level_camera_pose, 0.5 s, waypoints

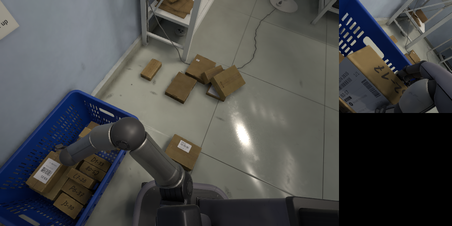R -257 816 255, 2 99 12, 41 -12 90, 47, tips 12 8 105, 18 67 105, 3 68 105, -11 68 102. Base. Camera 1104, 9 89 45, 100 -10 0
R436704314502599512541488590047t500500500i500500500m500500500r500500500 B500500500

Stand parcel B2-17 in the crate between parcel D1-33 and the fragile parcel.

R436744313502599512542488590032t501521497i500488498m500492498r500497500
